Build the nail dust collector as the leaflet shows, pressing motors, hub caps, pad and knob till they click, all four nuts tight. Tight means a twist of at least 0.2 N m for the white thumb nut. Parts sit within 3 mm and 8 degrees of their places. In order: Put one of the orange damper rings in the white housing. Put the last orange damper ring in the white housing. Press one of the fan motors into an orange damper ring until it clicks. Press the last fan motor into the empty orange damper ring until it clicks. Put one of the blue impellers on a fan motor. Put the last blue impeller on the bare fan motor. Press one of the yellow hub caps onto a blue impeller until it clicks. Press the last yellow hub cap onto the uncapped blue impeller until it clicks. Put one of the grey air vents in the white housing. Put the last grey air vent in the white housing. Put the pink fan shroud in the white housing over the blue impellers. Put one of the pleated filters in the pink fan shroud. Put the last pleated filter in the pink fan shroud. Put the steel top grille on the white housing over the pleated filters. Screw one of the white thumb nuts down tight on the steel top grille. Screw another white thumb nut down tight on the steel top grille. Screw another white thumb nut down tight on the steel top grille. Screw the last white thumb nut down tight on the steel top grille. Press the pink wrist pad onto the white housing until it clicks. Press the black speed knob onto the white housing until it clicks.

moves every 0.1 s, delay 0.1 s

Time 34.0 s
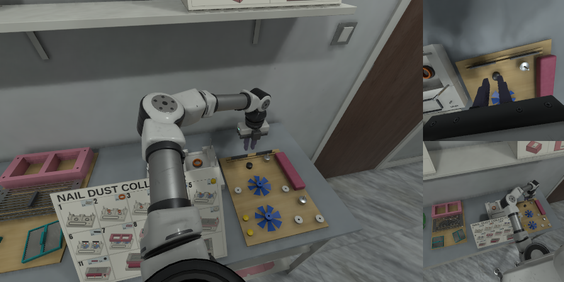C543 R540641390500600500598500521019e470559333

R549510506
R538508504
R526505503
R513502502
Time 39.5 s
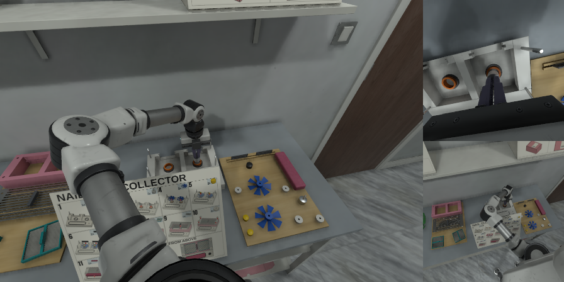C543 R481650386500600500598500521005e436560315

R500507500
R500503500
hold
hold
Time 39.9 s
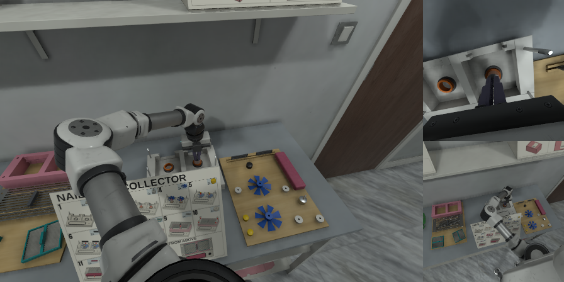C543 R481654386500600500598500521005e436562315

R500505500
R500510500
R500511500
R500509500
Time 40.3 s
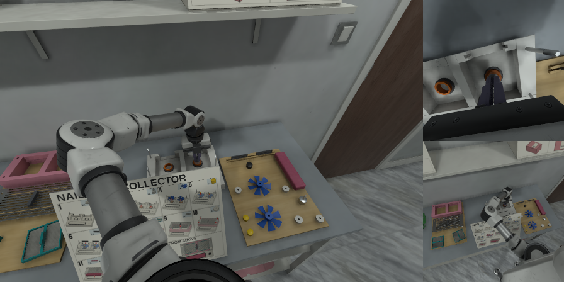C543 R481656386500600500598500521005e436563315

R500511500
R500513500
R500514500
hold
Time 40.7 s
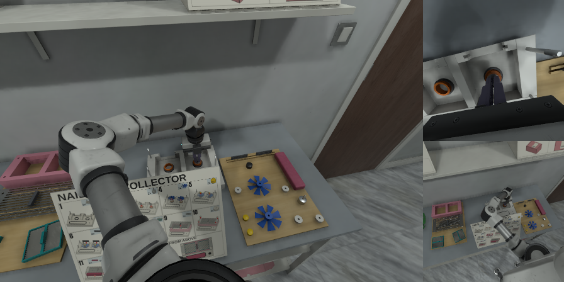C543 R481657387500600501598500521005e436564316

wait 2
R500508500
R500505500
R500501500
R500499500
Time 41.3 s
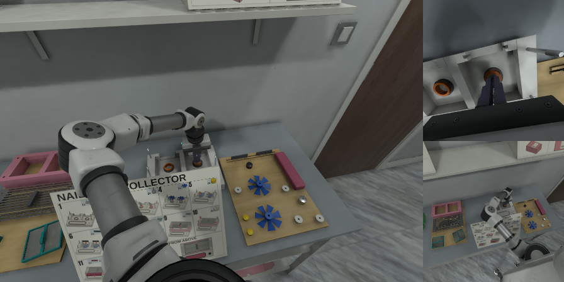C543 R481657387500600501598500521005e436564316

R500498500
hold
hold
R500499500
R500500500499500500511
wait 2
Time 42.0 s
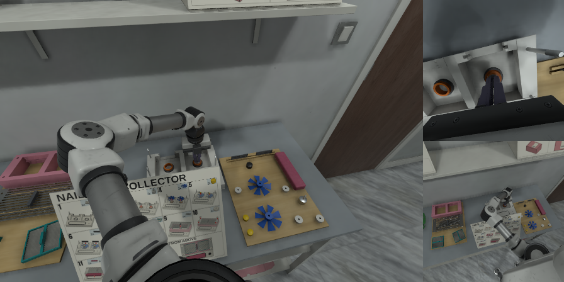C543 R481657386500600500598500521005e436564316

hold
hold
hold
R500490500
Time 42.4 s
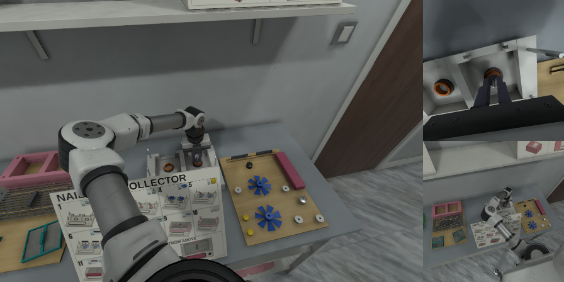C543 R481657386500600500598500521016e436564316

R501478499
R505463497
R512456494500500500503
R525459488e506471497
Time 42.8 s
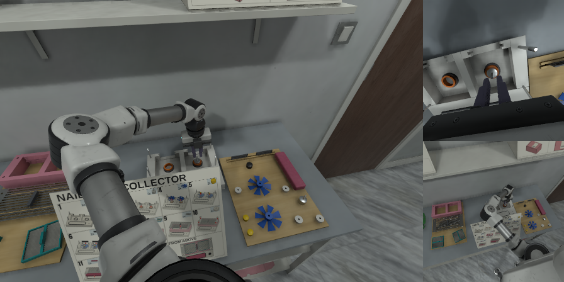C543 R484643385500600500598500521016e436556314

R538469482
R547482478
R550492476
R552500476
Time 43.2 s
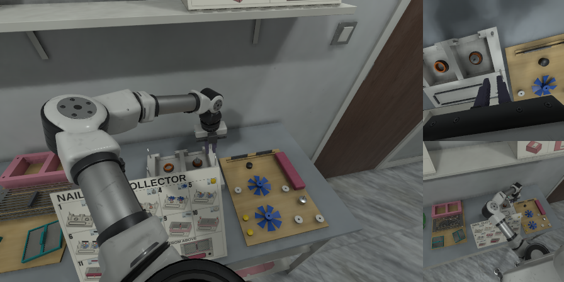C543 R499635378500600500598500521016e439549314

R552504476
R551506475
R551507475
R551508476
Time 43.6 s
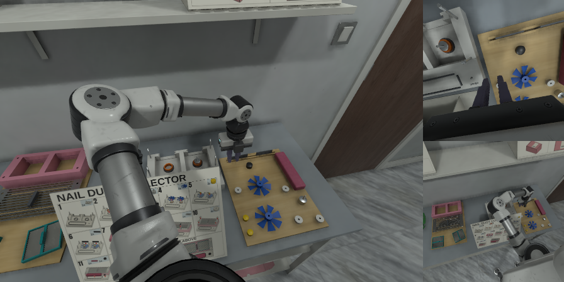C543 R521636368500600500598500521019e448548320

R551508476
R551508476e536500516
R551507476
R551507476500500500500
